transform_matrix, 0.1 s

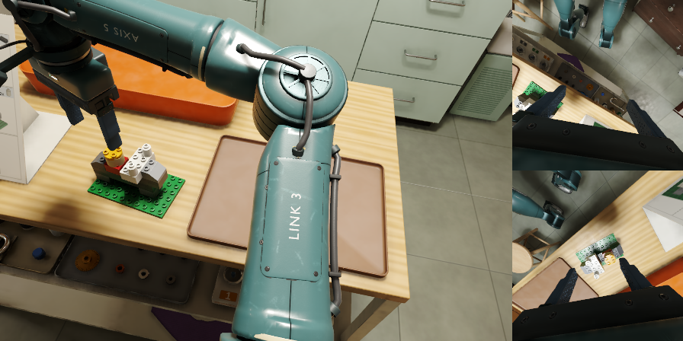R 485 -63 189, 0 0 -100, 72 69 -1, 77. L 332 119 217, 0 0 -100, 0 100 0, 110. Base. Camera 57 -202 589, 61 -17 -78, -19 -98 7
right matrix: -0.690 0.723 -0.004 0.485 0.723 0.690 -0.005 -0.063 -0.001 -0.006 -1.000 0.189; gripper: 0.077
left matrix: -1.000 -0.001 0.000 0.332 -0.001 1.000 -0.001 0.119 0.000 -0.001 -1.000 0.217; gripper: 0.110
base: 0.000 0.000 0.000

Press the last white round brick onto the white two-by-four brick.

done
